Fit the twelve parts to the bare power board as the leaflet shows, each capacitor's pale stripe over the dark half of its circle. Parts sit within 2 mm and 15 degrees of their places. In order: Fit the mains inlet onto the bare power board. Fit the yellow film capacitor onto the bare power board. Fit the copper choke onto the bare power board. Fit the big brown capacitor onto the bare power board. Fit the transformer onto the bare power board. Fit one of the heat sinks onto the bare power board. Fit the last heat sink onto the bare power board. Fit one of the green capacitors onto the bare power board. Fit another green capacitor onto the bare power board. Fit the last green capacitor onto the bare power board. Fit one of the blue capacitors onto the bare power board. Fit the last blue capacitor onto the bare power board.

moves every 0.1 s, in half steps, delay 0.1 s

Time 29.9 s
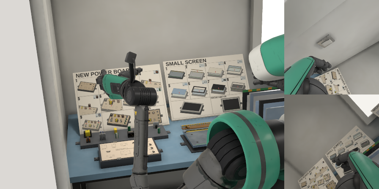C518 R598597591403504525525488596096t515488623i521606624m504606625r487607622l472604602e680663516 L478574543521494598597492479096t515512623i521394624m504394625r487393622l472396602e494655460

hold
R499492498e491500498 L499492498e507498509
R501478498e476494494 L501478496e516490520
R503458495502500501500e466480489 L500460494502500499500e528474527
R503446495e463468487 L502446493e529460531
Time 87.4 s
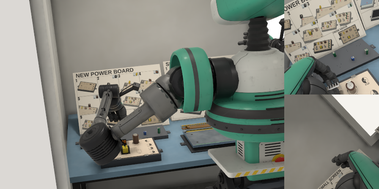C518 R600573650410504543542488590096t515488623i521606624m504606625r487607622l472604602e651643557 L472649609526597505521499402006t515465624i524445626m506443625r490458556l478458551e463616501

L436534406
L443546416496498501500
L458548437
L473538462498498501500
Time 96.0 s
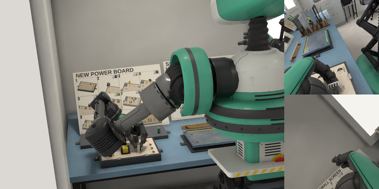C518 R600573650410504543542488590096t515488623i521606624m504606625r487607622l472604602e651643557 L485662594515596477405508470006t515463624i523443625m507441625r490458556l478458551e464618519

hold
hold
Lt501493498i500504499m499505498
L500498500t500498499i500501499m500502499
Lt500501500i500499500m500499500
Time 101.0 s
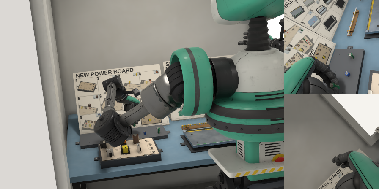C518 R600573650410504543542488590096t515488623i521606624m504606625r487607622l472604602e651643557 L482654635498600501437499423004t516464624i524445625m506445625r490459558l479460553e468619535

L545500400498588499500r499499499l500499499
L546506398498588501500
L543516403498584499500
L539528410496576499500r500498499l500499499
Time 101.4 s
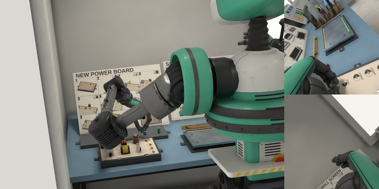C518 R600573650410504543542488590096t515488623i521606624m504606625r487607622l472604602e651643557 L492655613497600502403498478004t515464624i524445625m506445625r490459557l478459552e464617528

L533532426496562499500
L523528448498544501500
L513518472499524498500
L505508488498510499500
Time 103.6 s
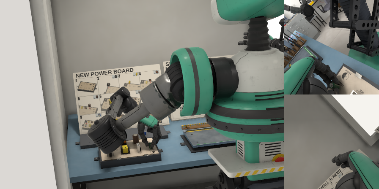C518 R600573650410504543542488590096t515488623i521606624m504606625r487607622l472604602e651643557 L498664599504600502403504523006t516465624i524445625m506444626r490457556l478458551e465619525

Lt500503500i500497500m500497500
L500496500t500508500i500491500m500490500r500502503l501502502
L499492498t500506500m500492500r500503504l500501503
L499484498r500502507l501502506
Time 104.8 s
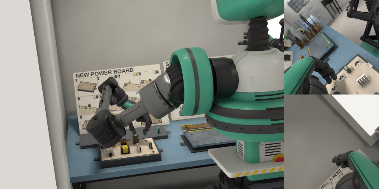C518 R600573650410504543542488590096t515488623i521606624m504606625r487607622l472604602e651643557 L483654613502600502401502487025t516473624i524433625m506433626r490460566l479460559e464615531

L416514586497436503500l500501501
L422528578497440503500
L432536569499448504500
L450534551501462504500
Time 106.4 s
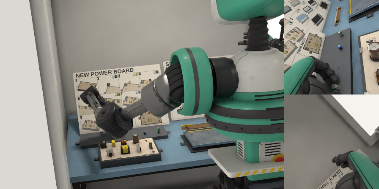C518 R600573650410504543542488590096t515488623i521606624m504606625r487607622l472604602e651643557 L461666635499600500423499436015t515469624i524438625m506440625r490460566l479461560e470615544

Lt500496500i500504500m500504500
Li500504500m500504500
Lt500496500i500505500m500505500
Lt500501500i500503500m501500500
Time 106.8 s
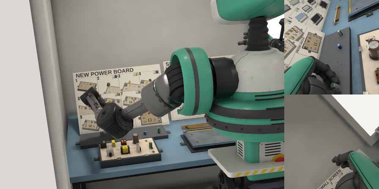C518 R600573650410504543542488590096t515488623i521606624m504606625r487607622l472604602e651643557 L461667635499600500423499436007t515466624i524443625m506445625r490460566l479461560e470616544

Lt500496499i499501499m500501499r500500499
L499494498t501491497i499502499m500503498r500500497l501499498
L499482498t501487496i499504498m499505497
L507458494502492499500i499505498r500500497l501500497
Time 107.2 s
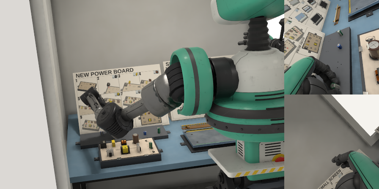C518 R600573650410504543542488590096t515488623i521606624m504606625r487607622l472604602e651643557 L461666635499600500423499436005t515465624i524443625m506446625r490460565l479461559e470616544

L517434487500478500500i498507498m500505498r500500497l500500497e472492452
L532426472498458501500r500500497
L549436459498438501500i498508497m500502499r500500497l500500498
L565460449500424500500m500502499r500500497l501499498
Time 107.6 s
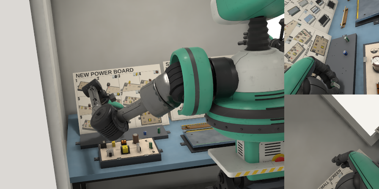C518 R600573650410504543542488590096t515488623i521606624m504606625r487607622l472604602e651643557 L464655633499600500433499425002t515463624i524443626m506448624r490460561l479461555e465614536

L574480444499416498500
L578494443499414498500i498508497r500499497l500499498
L576498446499412498500e500504446
L574504446499412498500e517532470
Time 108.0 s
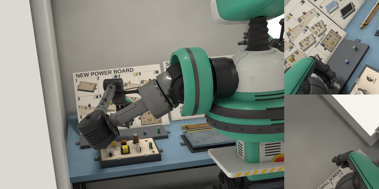C518 R600573649410504543542488590096t515488623i521606624m504606625r487607622l472604602e651643557 L477650622499600499482499402002t515463624i524443626m506448624r490460558l479460553e459611516

L570514445501412498500r500499499l500499499e532554489
L561530450499420498500
L551544459499432498500
L536546473498452499500r499499499l500500499
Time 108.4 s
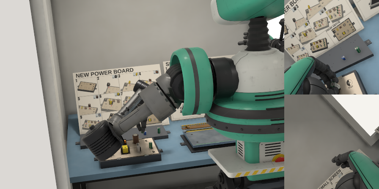C518 R600573650410504543542488590096t515488623i521606624m504606625r487607622l472604602e651643557 L492653611501600501539500408002t515463624i524443626m506448624r490459557l478459552e464619511

L520538484498474501500
L507522494498490501500
L503512497
hold
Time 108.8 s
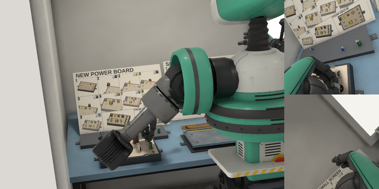C518 R600573650410504543542488590096t515488623i521606624m504606625r487607622l472604602e651643557 L497660607501600501559500419002t515463624i524443626m506448624r490458556l478458551e470626512

hold
hold
L499500498509500502500
L499502496515500502500t500491497i498509497m500501500r500499500
L500506494513500503500
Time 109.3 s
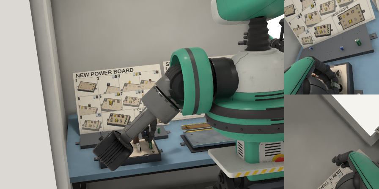C518 R600573650410504543542488590096t515488623i521606624m504606625r487607622l472604602e651643557 L497661607501600502559501419002t515463624i524443626m506448624r490458556l478458551e470627511

L499508496
L500510500
L499510502
L500508500
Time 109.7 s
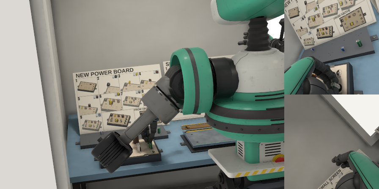C518 R600573650410504543542488590096t515488623i521606624m504606625r487607622l472604602e651643557 L497662607500600508559506419002t515463624i524443626m506448625r490457556l478459551e469626508

hold
hold
hold
L500500500t500493498i498507498
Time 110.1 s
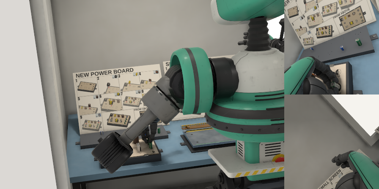C518 R600573650410504543542488590096t515488623i521606624m504606625r487607622l472604602e651643557 L497663607500600508559506419002t515463624i524443626m506448625r490457556l478459551e470626507

L500498500t500498499i499502499m500501500
Lt500501500i500499500m500499500
Lt500501500i500499500m500498500
Lt500502500i500498500m500497500
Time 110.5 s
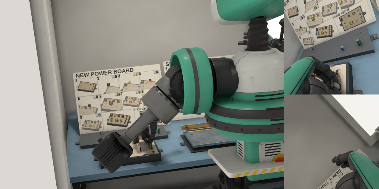C518 R600573650410504543542488590096t515488623i521606624m504606625r487607622l472604602e651643557 L497663607500600508559506419005t515464624i524441626m506447624r490457556l478459551e470626508

L500498500t500502500i500498500m500497500
L500496500t500506500i500494499m500491500r500501501l500501501
L500492500t500508500i500493499m500488500r500501502
L500488500t500506501m500490501r500502506l501502505
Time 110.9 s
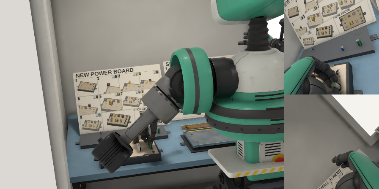C518 R600573650410504543542488590096t515488623i521606624m504606625r487607622l472604602e651643557 L497663607500600508559506419017t515470624i524436625m506439624r490458557l478459551e470626508

L501482502r500501504l501501504
L504476515500496500500r500502504
L509472533498490501500r500502503l500500502
L517480560496480499500r500501503
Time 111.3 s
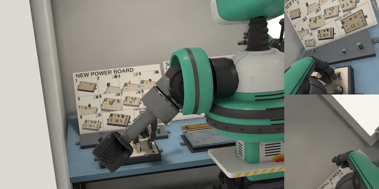C518 R600573649410504543542488590096t515488623i521606624m504606625r487607622l472604602e651643557 L497658610500600508561506421025t515473625i524433625m506434625r490461562l478460556e471628512

L525492582496472499500l500500502
L532500601494466500500r500500502
L534504607494464500500r500500502l501500502
L533510603496466499500r500499501
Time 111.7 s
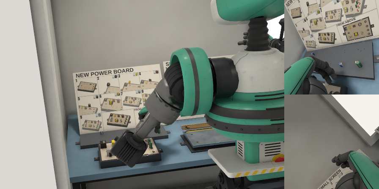C518 R600573650410504543542488590096t515488623i521606624m504606625r487607622l472604602e651643557 L503657628499600503577503436025t515473625i524433625m506433625r490461565l478461558e485635537

L529520589496472499500r500499501
L520522565498480499500l500500501
L511516540500486500500
L503510518
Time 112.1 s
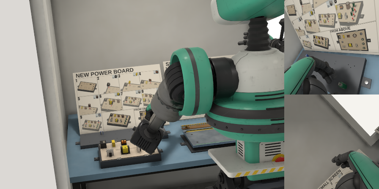C518 R601573650410504543542488590096t515488623i521606624m504606625r487607622l472604602e651643557 L508660642499600500586501448025t515473625i524433625m506433625r490460566l479461559e497634551

L502504506
hold
hold
L500500500
hold
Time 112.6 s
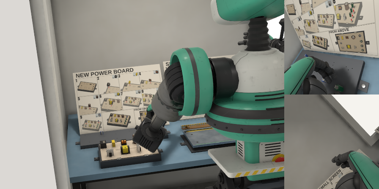C518 R600573650410504543542488590096t515488623i521606624m504606625r487607622l472604602e651643557 L508661643499600501586502449025t515473625i524433625m506433625r490460566l478461559e498634552

L502510499
L502518499
L502524499
L500520500
L500514500
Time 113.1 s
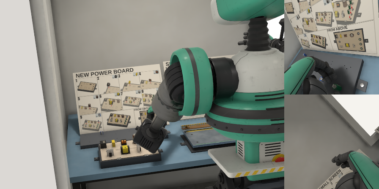C518 R600573650410504543542488590096t515488623i521606624m504606625r487607622l472604602e651643557 L508664643499600501586502449025t515473625i524433625m506433625r490460566l478461559e498634551

hold
hold
hold
Lt500494500i499504501m501505500
hold
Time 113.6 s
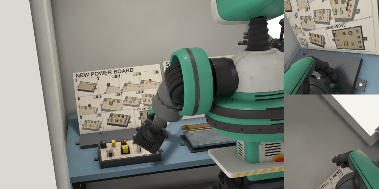C518 R600573650410504543542488590096t515488623i521606624m504606625r487607622l472604602e651643557 L508666643499600501586502449023t515472625i524434625m506434625r490460566l478461559e498635551

Lt500494500i500505500m500505500
Lt500494500i500507500m500505500
Lt500494500i500506500m500505500
Lt500494500i500506500m500505500
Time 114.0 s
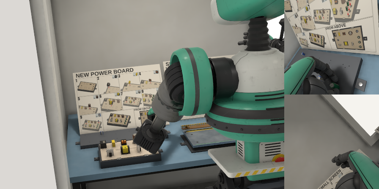C518 R600573650410504543542488590096t515488623i521606624m504606625r487607622l472604602e651643557 L508666643499600501586502449010t515465625i524440626m506440625r490460566l478461559e498635551

Lt500499499i500507499
Lt501495498i500503499m500502499
Lt501490496i499504498m500503498r500500498l500500498
L499494498500502500500t502488496r500500497l501500497
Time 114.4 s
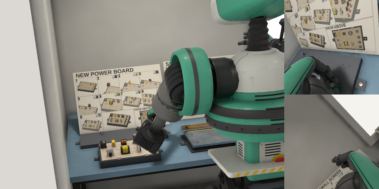C518 R600573650410504543542488590096t515488623i521606624m504606625r487607622l472604602e651643557 L508666643499600501586502449005t515464625i524443626m507443625r490460566l478461559e498635551

L501482498500504500500t501490497
L500462492500514500500r500500497l501499498e476490496
L497440482500530500500t501492498i498505498m499504498r500500497l500500498
L494436471500550500500t501491498i498506498l500500498
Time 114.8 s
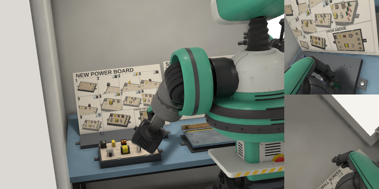C518 R601573650410504543542488590096t515488623i521606624m504606625r487607622l472604602e651643557 L508661642499600501582502443005t515462624i524443626m507443625r490460562l479460556e497634551

L493450460499568498500t502491497r500500497l500500498
L491470453500580500500t502489496m500504498l500499498
L490486451500586500500t502488496i499507498m500505498r500499497l500499498
L492496450500588500500l500499498e418464415
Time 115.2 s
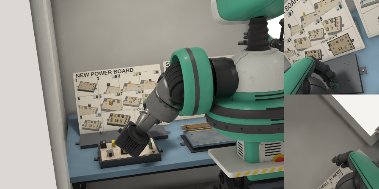C518 R600573650410504543542488590096t515488623i521606624m504606625r487607622l472604602e651643557 L507652634499600501548502412004t515462624i524442626m506443625r490460559l479460553e483632541

L492500450499588498500i499508497r500499498l500499498e422452420
L492500450501588498500r500499498
L492500450501588496500
L492498450499588496500
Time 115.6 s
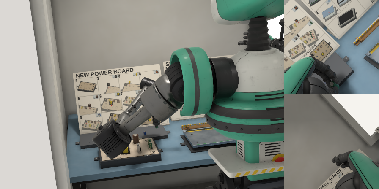C518 R600573650410504543542488590096t515488623i521606624m504606625r487607622l472604602e651643557 L505653624500600501490501401003t515462624i525443625m506444625r490459557l478458551e468623525

L492498450499588496500m500504498r499498499
L490500451499586496500
L490500451499586496500
L490500451499588498500
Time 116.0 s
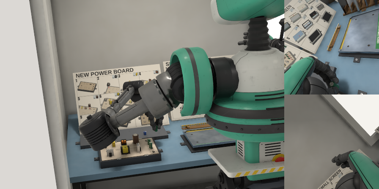C518 R600573650410504543542488590096t515488623i521606624m504606625r487607622l472604602e651643557 L503653614501600500436501423003t515462624i525443625m506444625r490457556l478458551e460613518

L490500451499588498500
L490500451498588499500
L488500451497586497500
L490502451497588497500
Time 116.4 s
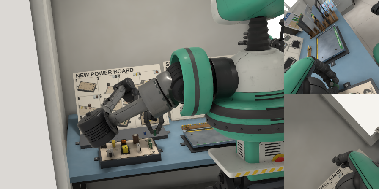C518 R600573650410504543542488590096t515488623i521606624m504606625r487607622l472604602e651643557 L502652604501600500404501473003t515462624i525443625m506444625r490457556l478458551e459611519

L490508451498588499500
L491520455496582501500
L493534460496570501500
L494538471498554499500
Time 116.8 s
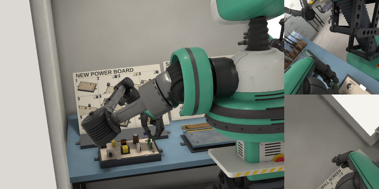C518 R600573650410504543542488590096t515488623i521606624m504606625r487607622l472604602e651643557 L500655595500600498404501529003t515462624i525443625m506444625r490457556l478458551e461612525

L497532480498534499500t502491497m500503499
L497520490498516501500t502489497
Lt501492498i498506498m500502499
hold
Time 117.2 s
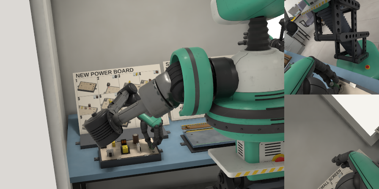C518 R600573650410504543542488590096t515488623i521606624m504606625r487607622l472604602e651643557 L499661591500600497413502549003t515462624i525443625m506443625r490457556l478458551e462614527

L502500499
hold
hold
hold
L496500499498498499500
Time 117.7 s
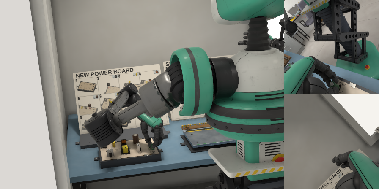C518 R600573650410504543542488590096t515488623i521606624m504606625r487607622l472604602e651643557 L499661591500600497413502549004t515462625i524443626m506443625r490457556l478458551e463615528

L492502500495496497500
L494506500
L498510501
L500512500
